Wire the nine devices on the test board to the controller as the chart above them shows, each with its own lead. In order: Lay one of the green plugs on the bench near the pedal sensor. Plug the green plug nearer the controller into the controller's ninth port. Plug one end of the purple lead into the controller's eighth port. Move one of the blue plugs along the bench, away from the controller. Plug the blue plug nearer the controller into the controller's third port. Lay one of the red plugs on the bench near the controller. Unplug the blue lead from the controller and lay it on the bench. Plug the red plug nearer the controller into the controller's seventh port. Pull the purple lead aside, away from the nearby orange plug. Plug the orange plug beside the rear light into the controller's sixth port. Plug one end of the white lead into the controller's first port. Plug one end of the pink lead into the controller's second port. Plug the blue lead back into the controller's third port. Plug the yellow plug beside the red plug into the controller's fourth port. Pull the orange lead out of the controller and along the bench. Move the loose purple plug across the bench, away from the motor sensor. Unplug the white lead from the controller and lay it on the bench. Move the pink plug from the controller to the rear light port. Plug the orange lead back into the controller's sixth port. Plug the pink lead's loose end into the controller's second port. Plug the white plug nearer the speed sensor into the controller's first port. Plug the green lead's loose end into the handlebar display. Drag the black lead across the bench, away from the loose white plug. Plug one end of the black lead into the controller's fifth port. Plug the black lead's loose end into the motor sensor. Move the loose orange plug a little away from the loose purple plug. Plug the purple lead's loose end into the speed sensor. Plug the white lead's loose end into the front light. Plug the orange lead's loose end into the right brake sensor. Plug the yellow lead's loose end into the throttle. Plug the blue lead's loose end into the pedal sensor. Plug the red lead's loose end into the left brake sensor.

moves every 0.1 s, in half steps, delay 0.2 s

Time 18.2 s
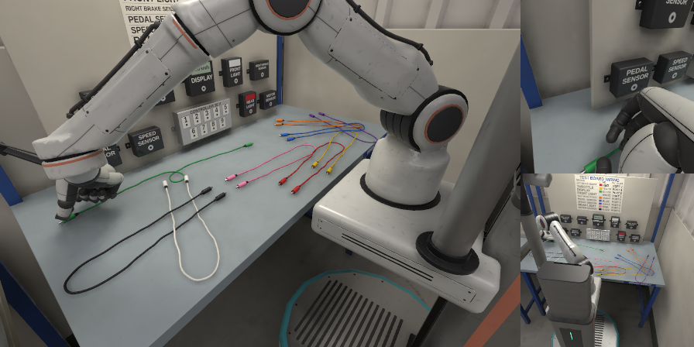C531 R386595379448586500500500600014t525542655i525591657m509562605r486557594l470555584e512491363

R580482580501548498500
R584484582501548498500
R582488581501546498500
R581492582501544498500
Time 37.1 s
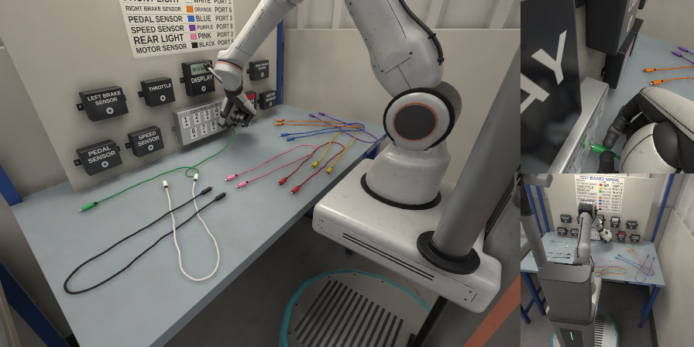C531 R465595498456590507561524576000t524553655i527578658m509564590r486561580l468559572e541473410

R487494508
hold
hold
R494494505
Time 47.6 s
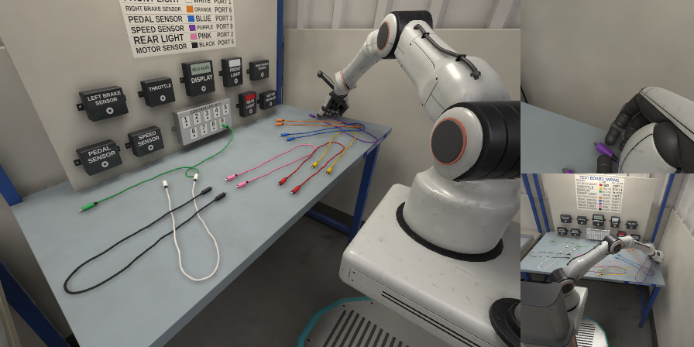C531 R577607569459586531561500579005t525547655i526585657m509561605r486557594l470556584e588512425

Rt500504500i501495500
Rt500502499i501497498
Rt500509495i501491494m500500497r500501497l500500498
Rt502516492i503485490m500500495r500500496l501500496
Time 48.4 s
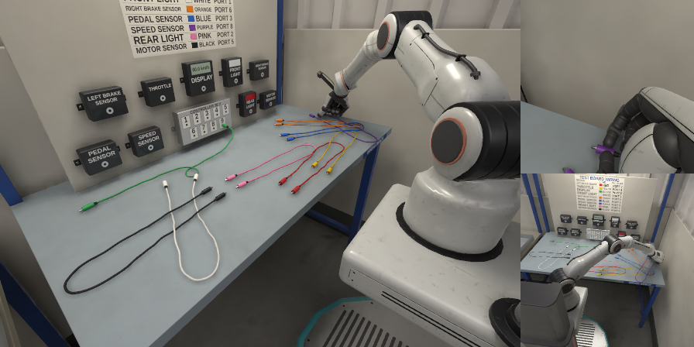C531 R577607569459586531561500579000t525552653i528578656m509561600r486557590l470556581e588512425

R500500497t502510496i501490495m500500496r500501496l500501497
R500496497t502513494i502487493m500500496r500501496l500501497
R499478494503500500500t503515493i503486492m500500496r499501496l500501497
R494456491t503514493m500501496r499501497l500501497
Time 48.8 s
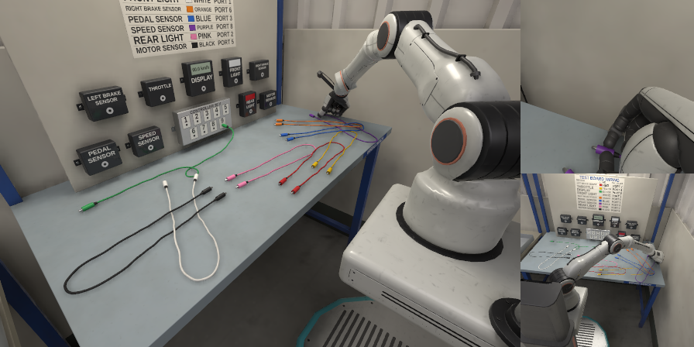C531 R577607569460586531561500579000t524552654i526578656m509562595r486558585l470558576e588512425

R473430475498500499500t502511495i502489494r500501497
R451426456491502498500t502509496i501491495m500502498r500502498l500501498
R429440438486504495500t502508497i501492496
R419464428483506492500t502510496i502490495r499502499
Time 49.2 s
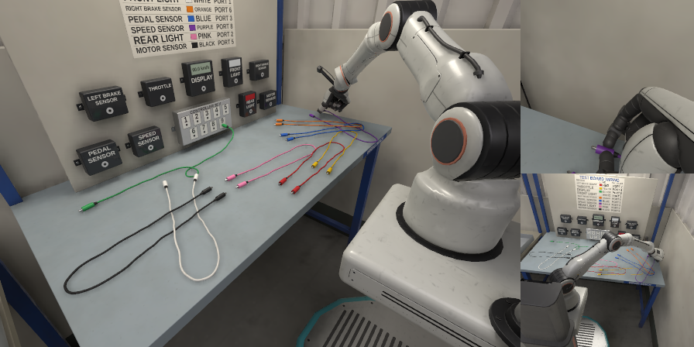C531 R575599567460586532561499579000t524552654i527578656m509562590r486559580l469559573e587505422

R414478424483506490500t502512494i502488493
R413484423485504486500t503514493i503487492l500500501
R413488423488504486500t503516492i503485491
R414490421491504486500t504518491i504483490
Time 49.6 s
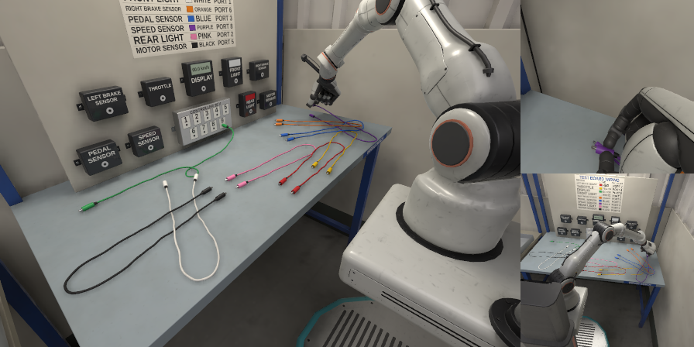C531 R556590550466591524565504576000t524552654i526578656m509564589r485561579l469560572e575490411

R412492420494502485500
R410494421497502483500t504519491i504482490
R410496421500502483500
R413496423503500482500
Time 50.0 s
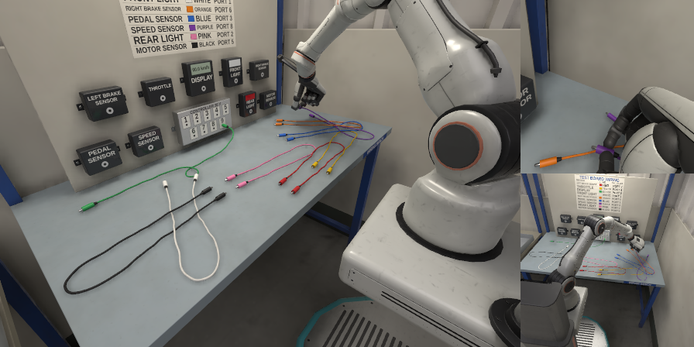C531 R540589535476595521567501574000t524552654i526578656m509564589r485561579l468560572e568485405

R411498422505498484500
R411500422507498483500
R413502423512498484500
R410502423516496485500
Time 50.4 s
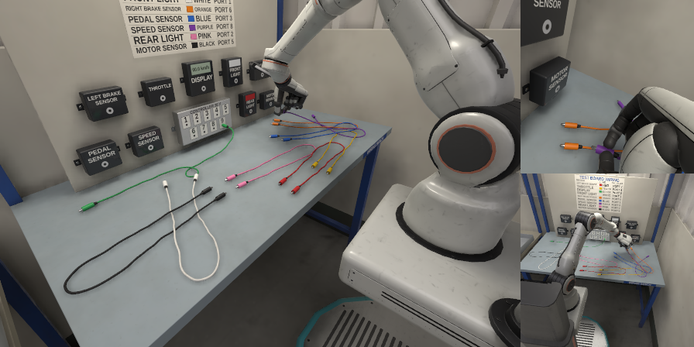C531 R521588518488596524567490574000t524552654i526578657m509564589r485561579l468560572e557482397

R408502422520494487500
R412504425521492488500
R410506426524492491500
R409508428529490494500
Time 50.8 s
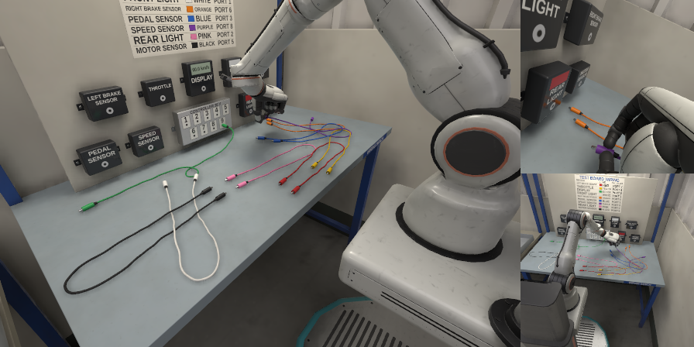C531 R500588501499593538562471573000t524552654i526578657m509564589r485561579l468560572e543482387

R406512433531488498500
R405514440532488501500
R410522461526490505500
R421528486520492507500
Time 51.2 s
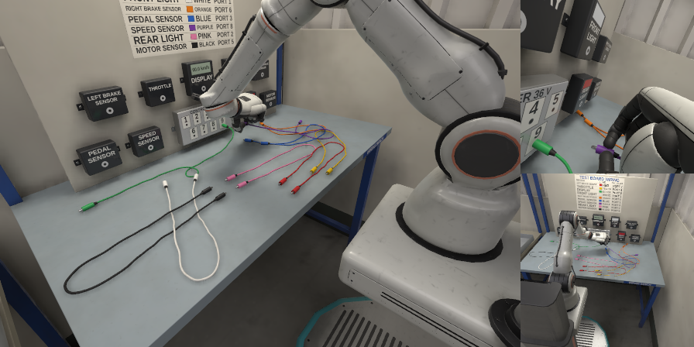C531 R482589488499584554556455570000t524552654i526578657m509564589r485561579l468560572e534486381

R444526506512496507500
R469518512
R488506509
R498500503500498503500
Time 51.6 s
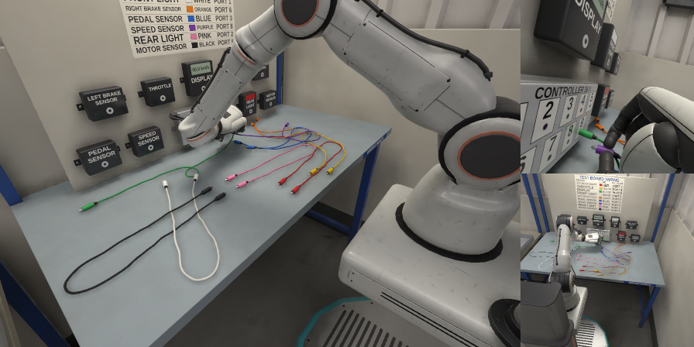C531 R464595485494574567554446565000t524552654i526578657m509564589r485561579l468560572e522499380

Rt504518492i503483490l501500500
Rt504513494i503487493m500501499r500501499l501500499
Rt503509496i500491495
hold
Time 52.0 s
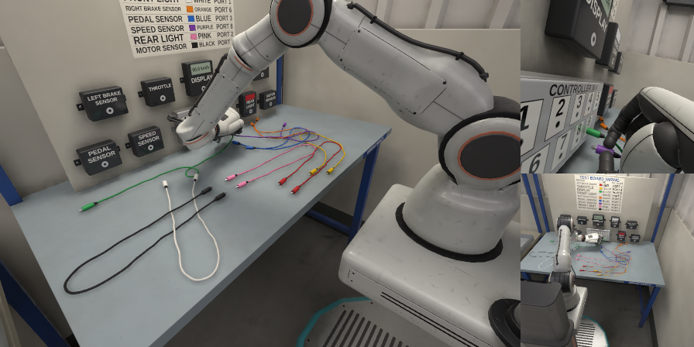C531 R463595486492574567554447565000t524552654i528578657m509564589r485561579l468560572e522500381

R503498500
R504498501t502509496m500499501
hold
hold
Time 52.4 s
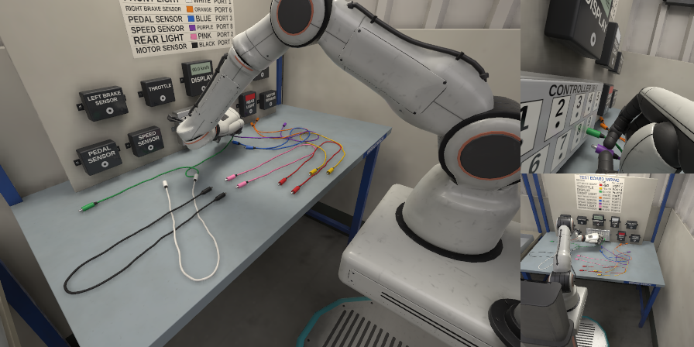C531 R463595486492574567554447565000t525552655i526578657m509565588r486561579l468560571e522500380

hold
hold
R500498500
R498498503498504496500
R494496505495508494500
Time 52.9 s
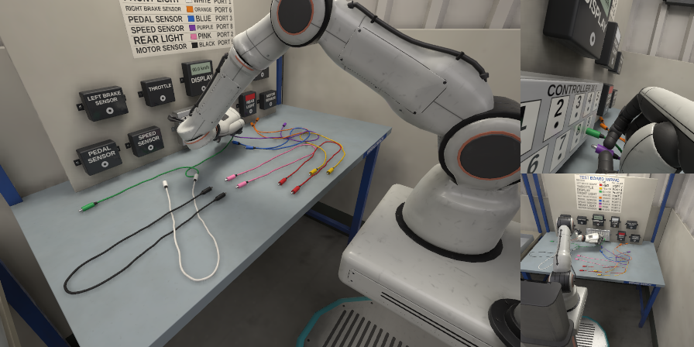C531 R464595486492574567554447565000t525552655i526578657m509564589r486561579l468560571e522499381

R490494507493508492500
R488496506493508492500
R490496507495508494500
R490496507495508494500
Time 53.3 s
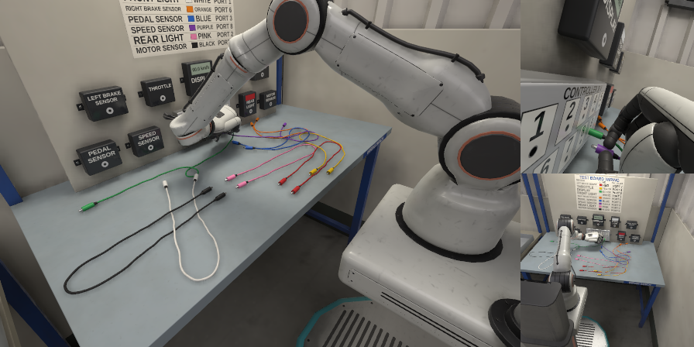C531 R462595487499577564555447564000t525552655i526578657m509564589r486561579l468560571e521502381

R491494508495508494500
R491496506495508494500
R494496505496504495500
R494498505498500499500
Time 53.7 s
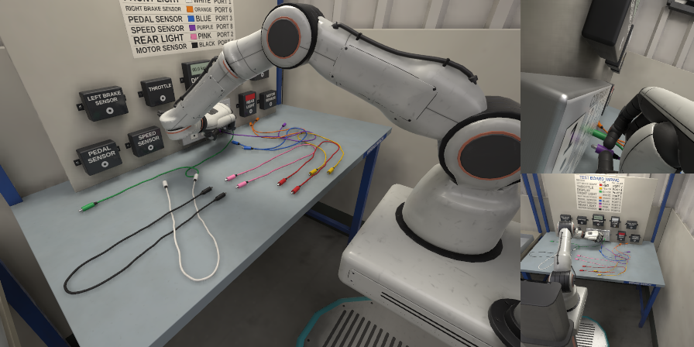C531 R460594488507579560556447563000t525552655i526578657m509564589r486561579l468560571e518508382

R496498505i502492495l501500501
R496498505
hold
R498498503t502510495i501490495
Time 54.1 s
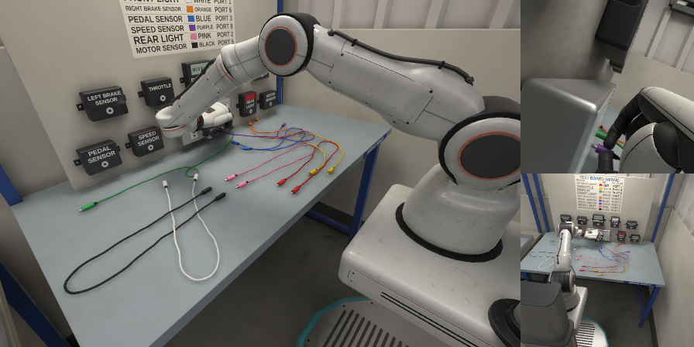C531 R458595489509580559556447563000t526552655i526578657m509564589r486561579l469560572e517512383

Rt503512495i502489494
Rt503514493i503487493
Rt503516492i503485491
Rt503517491i503483490
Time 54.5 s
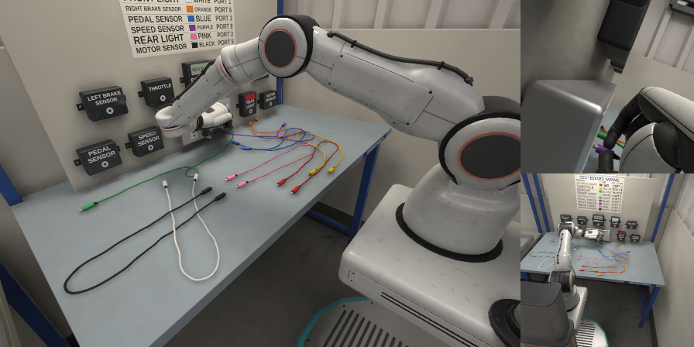C531 R458595490509580559556447563000t525552655i527578657m509564589r486561579l469560572e517513383

R499496502t503519490i503481489
Ri504482489
hold
hold
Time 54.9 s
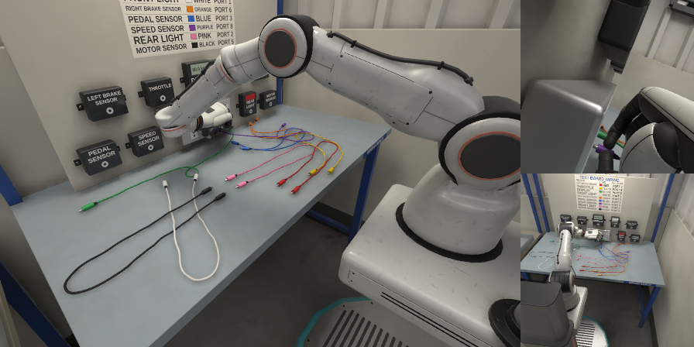C531 R458595490509580559556447563000t525552655i526578657m509564589r486561579l469560572e517513383

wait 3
R498496503
R496496505
R494496505
R494496505502502501500
R492496507
R491496508
